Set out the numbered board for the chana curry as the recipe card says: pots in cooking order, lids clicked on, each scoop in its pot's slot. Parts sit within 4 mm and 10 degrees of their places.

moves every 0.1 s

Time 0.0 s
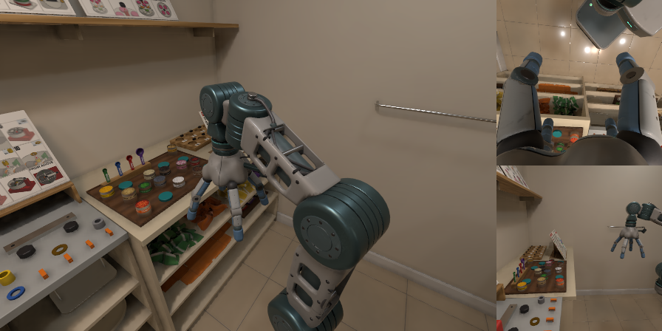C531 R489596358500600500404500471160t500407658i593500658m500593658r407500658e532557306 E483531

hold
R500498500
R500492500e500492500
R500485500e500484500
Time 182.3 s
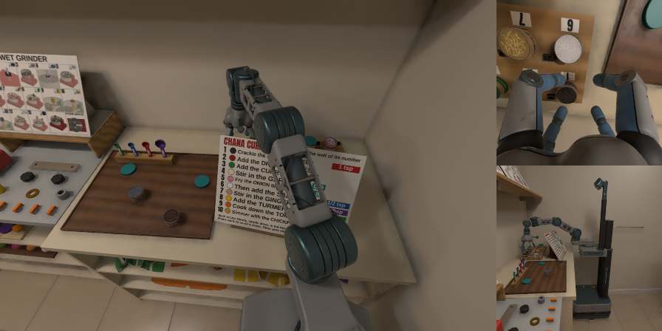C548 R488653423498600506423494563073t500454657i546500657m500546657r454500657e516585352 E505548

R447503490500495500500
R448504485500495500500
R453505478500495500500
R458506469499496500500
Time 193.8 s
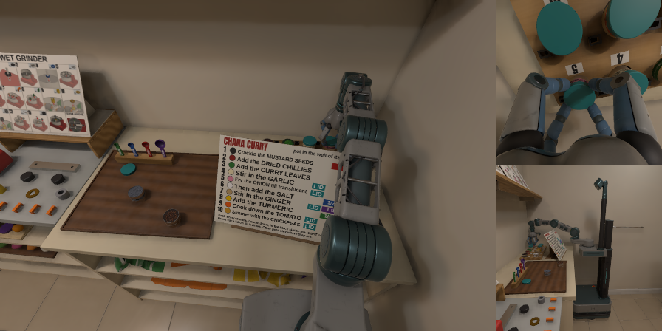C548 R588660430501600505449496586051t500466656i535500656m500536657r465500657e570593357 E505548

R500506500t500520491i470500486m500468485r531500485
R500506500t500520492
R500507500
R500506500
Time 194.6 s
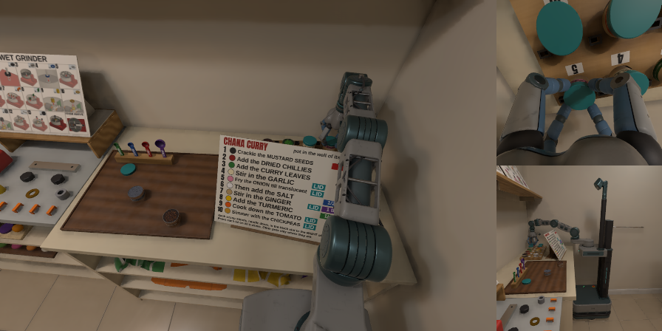C548 R588660430501600505449496586050t500466656i535500656m500535656r465500656e570593356 E505548

R500492500
hold
hold
hold
hold
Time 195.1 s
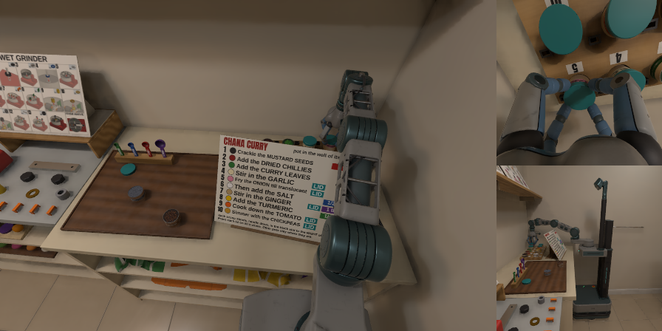C548 R588658430501600505449496586050t500466656i535500656m500535656r465500656e570593357 E505548

R500502500
R500504500
R500505499
R500504499
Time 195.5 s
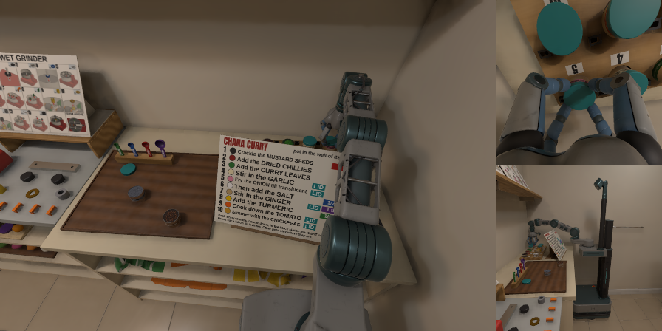C548 R588660430501600505449497586050t500466656i535500656m500535656r465500656e570593356 E505548

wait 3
R500500500t500510497i484500494m500483494r516500494
Rt500500499i499500500m500500499r499500500
Rt500498500i502500500m500502500r498500500
Rt500496500i504500500m500504500r496500500
Rt500491500i509500500m500508500r491500500
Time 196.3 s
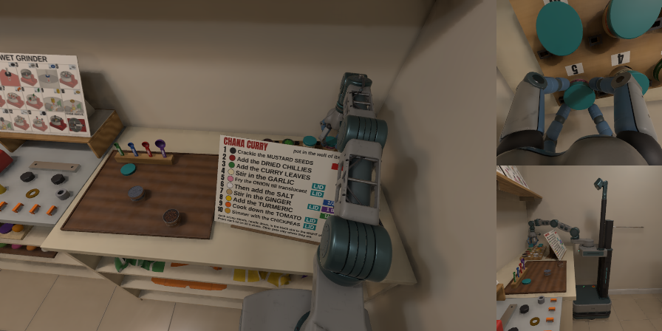C548 R588661430501600505449496586055t500464656i537500657m500538657r463500657e570593356 E505548

Rt500489501i510500501m500509501r491500501
Rt500493501i507500501m500506501
hold
R499493500503500499500r499500500
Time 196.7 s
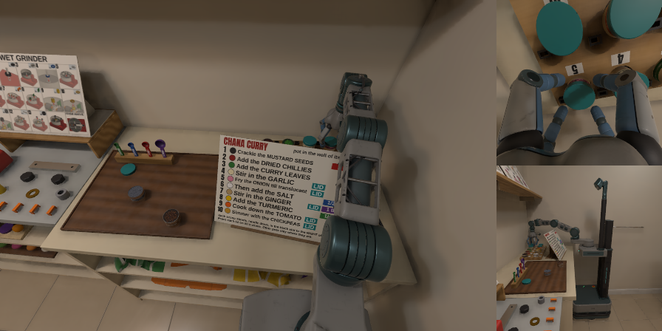C548 R588661430501600505449496586073t500454657i546500657m500546657r454500658e570593356 E505548

R498481499507499498500
R487474496509497498500
R470478494506495499500
R453487493502494500500
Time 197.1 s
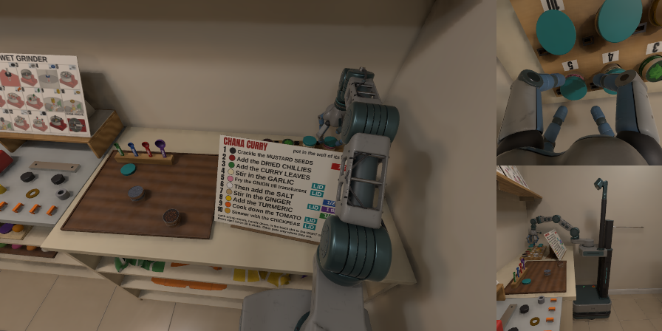C548 R585653429503599514447490584073t500454657i546500657m500546658r454500658e566578349 E505548

R445495493500493500500
R444499493499492500500e475487492
R444500495499492500500e476492495
R444500496499492500500
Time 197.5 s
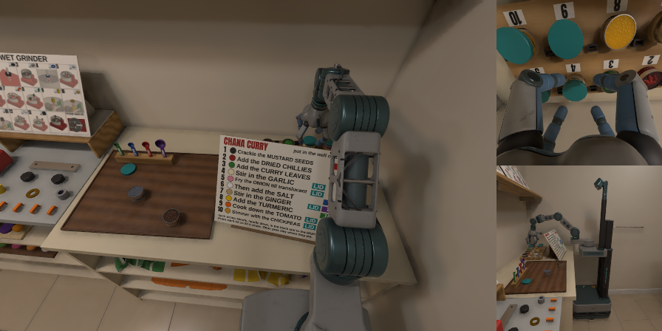C548 R560651426502599515437489577073t500454657i546500657m500546658r454500658e555571346 E505548

R442501497499491500500
R443501497499491500500
R444501497499491500500
R444501497500491500500
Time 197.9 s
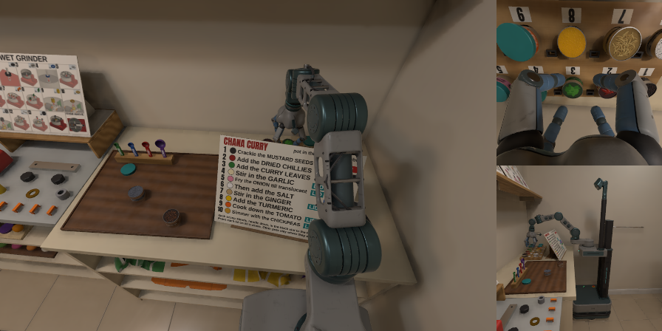C548 R536652425500599514428490569073t500454657i546500657m500546658r454500658e543571345 E505548

R443500498500490500500
R443500499499490500500
R444501500499490500500
R443501500499491501500
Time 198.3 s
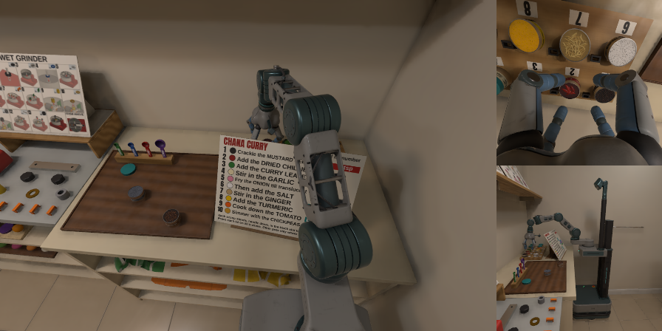C548 R513652424499599513419491558073t500454657i546500657m500546658r454500658e531573347 E505548

R444500500500491501500
R444500500500490500500
R444500500500490500500
R443500499500490500500
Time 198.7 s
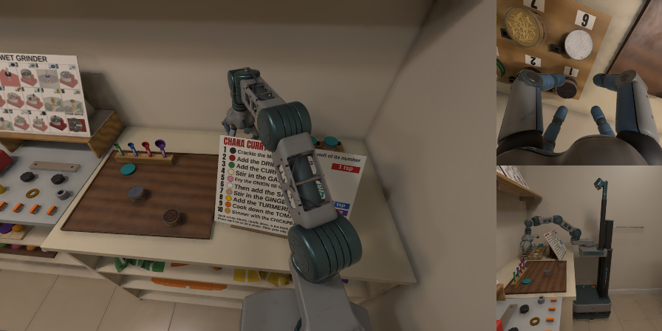C548 R489652424497599512412491546073t500454657i546500657m500546658r454500658e518580349 E505548

R444500496500491500500
R445500491500491500500
R446500486500491500500
R450499478500491500500
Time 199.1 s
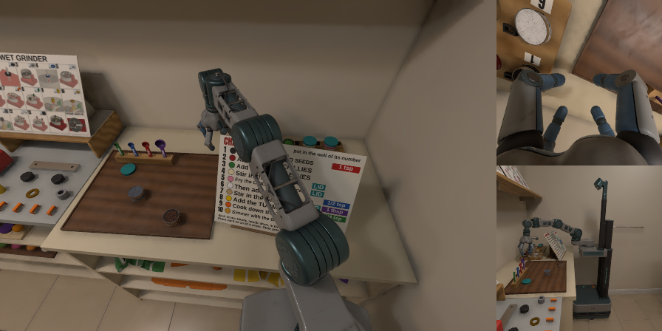C548 R469652421495599511407492535073t500454657i546500657m500546658r454500658e503589349 E505548

R454499469499491500500
R462498461498491499500
R469498454497491499500
R477498449496491498500
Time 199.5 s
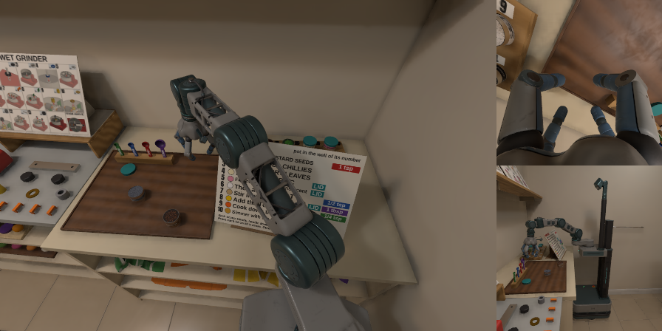C548 R450651405495600508403494522073t500454657i546500657m500546658r454500658e496584342 E505548

R484497447495492497500
R488497446495493497500
R492497447495493497500e506481479
R497497453496494498500
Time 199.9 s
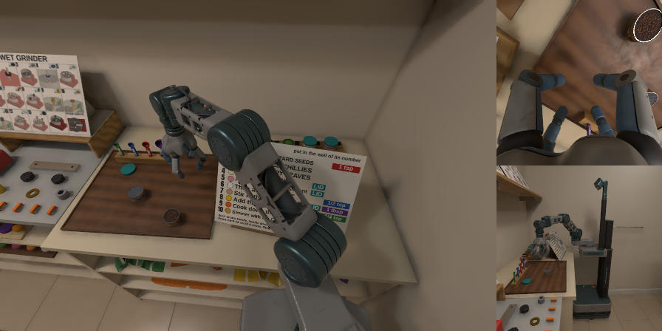C548 R444651382499600502401499511073t500454657i546500657m500546658r454500658e497574332 E505548

R499497464497496499500
R499499478498497499500
R499500490
R501500498
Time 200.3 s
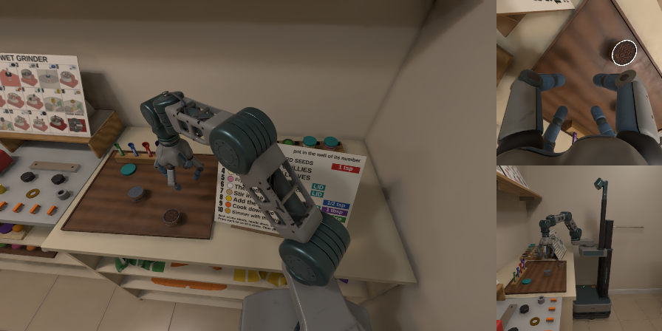C548 R444650372500600500400500506073t500454657i546500657m500546658r454500658e498570327 E505548

hold
hold
hold
B495500499
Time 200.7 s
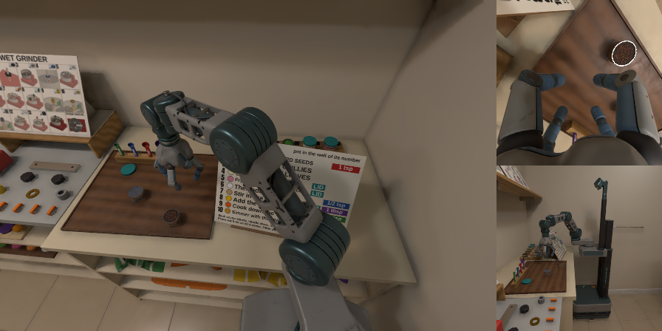C548 R444650372500600500400500506073t500454657i546500657m500546658r454500658e498570327 E505548

B487500498
B478500498
B469500497
B461500495
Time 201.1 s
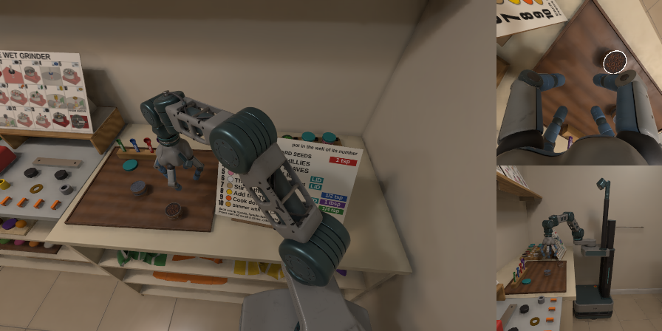C548 R444650372500600499400500506073t500454657i546500657m500546658r454500658e498570325 E505548

B453500494
B447500493
B441500493
B437501492
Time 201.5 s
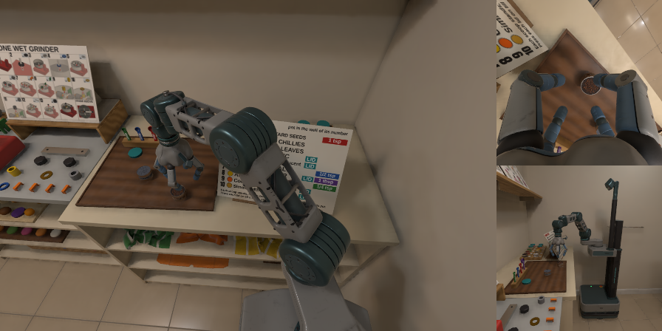C548 R444650372500600499400500506073t500454657i546500657m500546658r454500658e498570324 E505548

B434501491
B432501492
B430500493
B431500493
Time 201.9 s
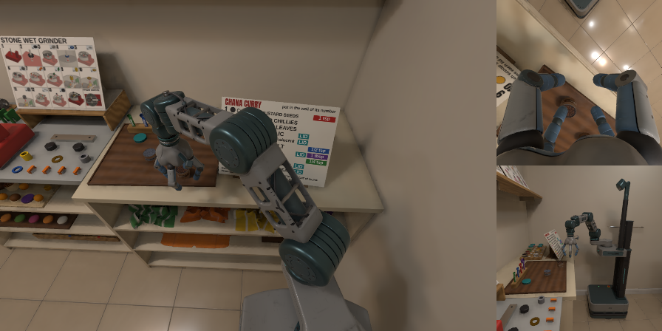C548 R444650372500600499400500506073t500454657i546500657m500546658r454500658e498570327 E505548

B433501492
B436501491
B441500494
B446500496
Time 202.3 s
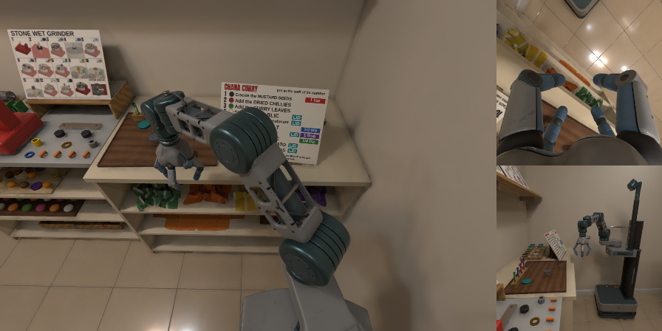C548 R444650372500600500400500506073t500454657i546500657m500546658r454500658e498570328 E505548

B452500494
B460500494
B468500496
B477500497
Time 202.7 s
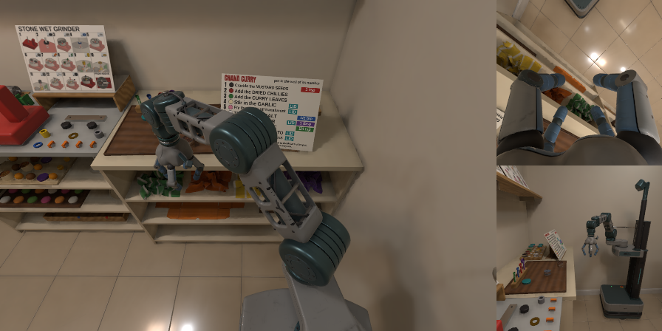C548 R444650372500600500400500506073t500454657i546500657m500546658r454500658e498570326 E505548

B486500498
hold
B501500505
B506500513
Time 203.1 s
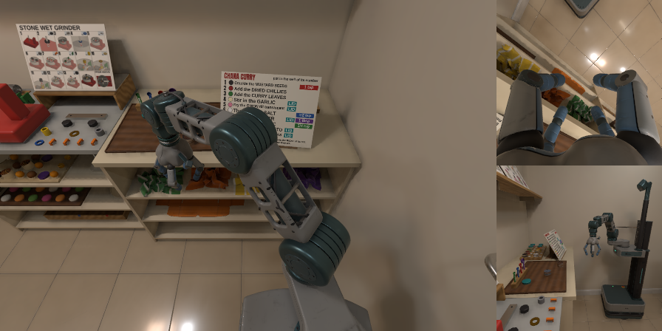C548 R444650372500600500400500506073t500454657i546500657m500546658r454500658e498570328 E505548

B509500522
R499500499 B512500530
R499500499 B515501537
B518501544
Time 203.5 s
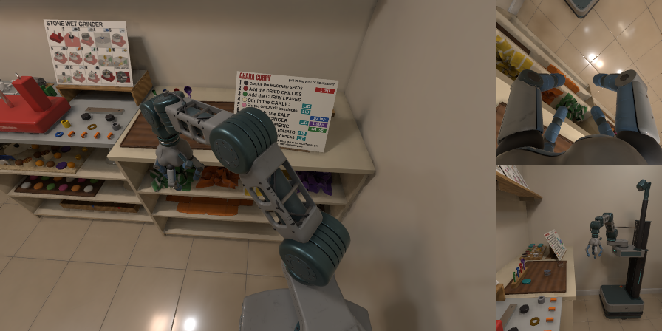C548 R443650372500600500400500506073t500454657i546500657m500546658r454500658e498570327 E505548

R499500500 B521501550
B523501556
B526502562
R499500499 B528502567
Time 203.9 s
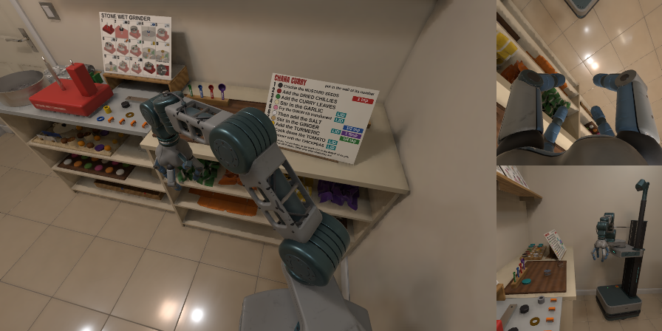C548 R443650372500600499400500506073t500454657i546500657m500546658r454500658e498570327 E505548

B530502571
B531502574
B532503578
B533503581
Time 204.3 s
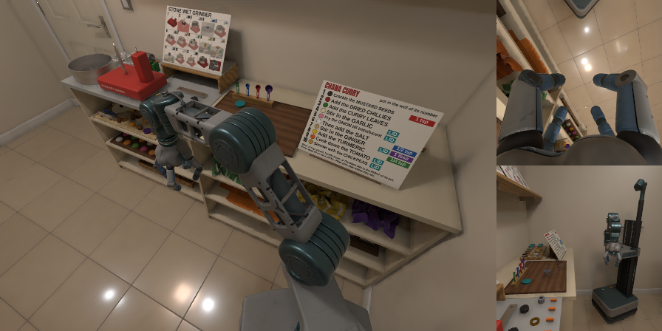C548 R443650371500600499400500506073t500454657i546500657m500546658r454500658e498570327 E505548

B534503581
B535503580
B535503581
B534503581
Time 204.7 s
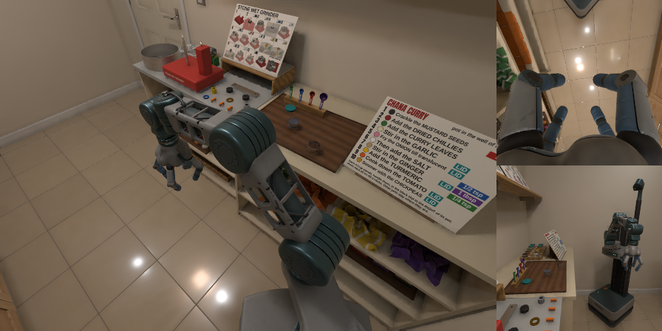C548 R443650371500600499400500506073t500454657i546500657m500546658r454500658e498570327 E505548

B532503579
B531503576
B531503572
B529502568
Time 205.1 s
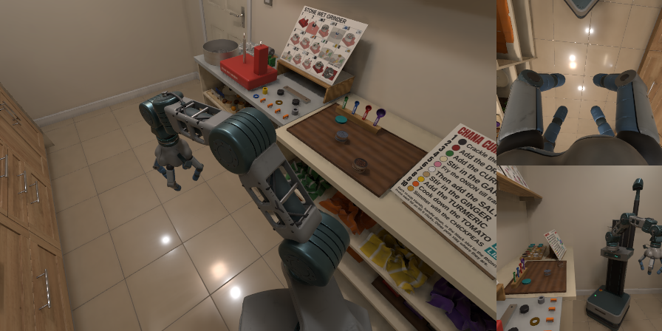C548 R443650371500600500400500506073t500454657i546500657m500546658r454500658e496570328 E505548

B527502563
B524502559
B522502554
B519502546
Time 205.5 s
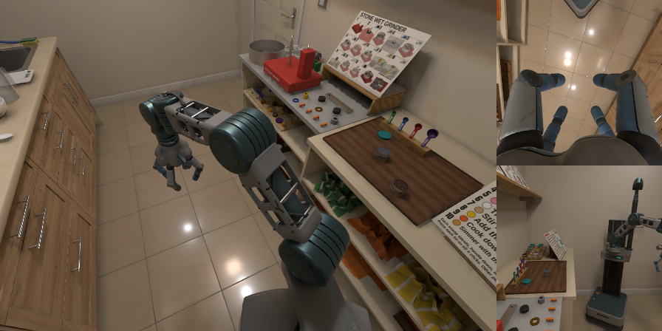C548 R443650371500600500400500506073t500454657i546500657m500546658r454500658e498570327 E505548

R501500500 B517501539
B514501532
R501499501 B510501525
R501499500 B506501518
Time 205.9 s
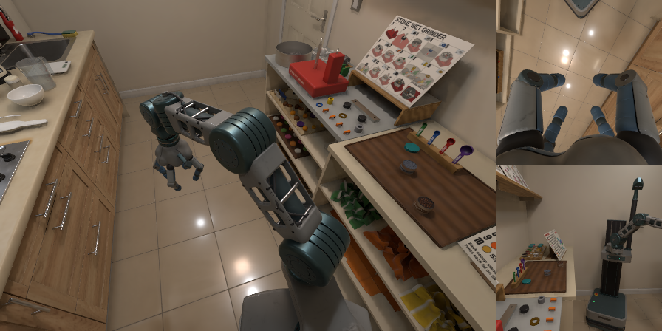C548 R443650371500600499400500506073t500454657i546500657m500546658r454500658e498570327 E505548

R502500500 B503501511
B502501503
B504501493
B507501481
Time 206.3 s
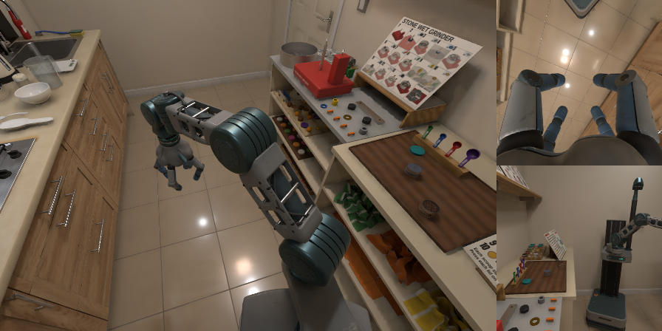C548 R444650372500600500400500506073t500454657i546500657m500546658r454500658e499570328 E505548

R500500501 B511501468
R501499502 B515500456
B518500446
R502500501500501501500 B521499437
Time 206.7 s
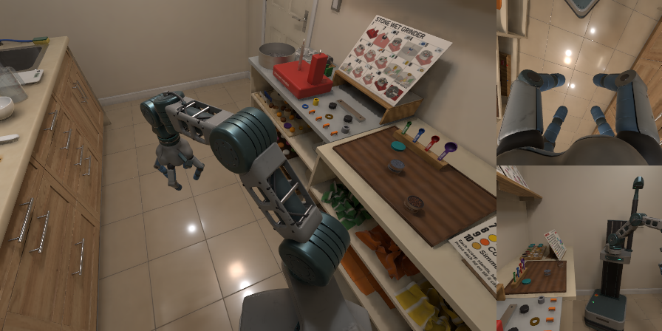C548 R444650372500600500400500506073t500454657i546500657m500546658r454500658e498570327 E505548

B524499429
R502500501 B526499422
R501500501500500500500 B528498416
B529498411
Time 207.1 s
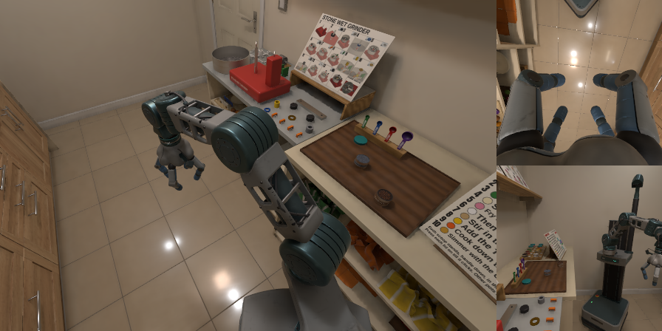C548 R444650372500600500400500507073t500454657i546500657m500546658r454500658e502570330 E505548

B530497411
B530497411
B529497414
B528497418
